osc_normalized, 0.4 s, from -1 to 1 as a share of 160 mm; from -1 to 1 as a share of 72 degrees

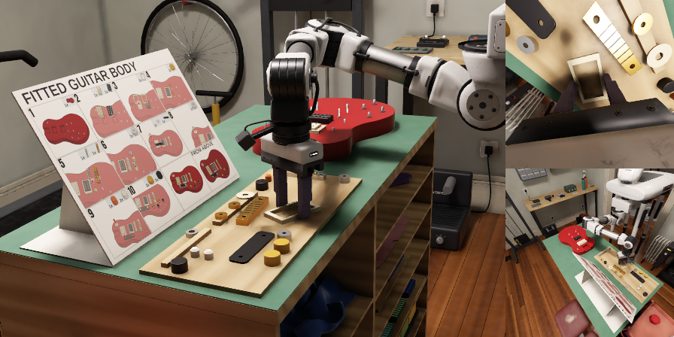R 508 349 904, 0 0 -100, 90 -43 0, 49. Base. Camera 71 1304 1335, 45 -83 -32, -89 -46 -5

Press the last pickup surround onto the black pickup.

[0.116, -0.366, 0.210, 0.001, -0.001, -0.125, 0.28, 0.000, 0.000, 0.000]
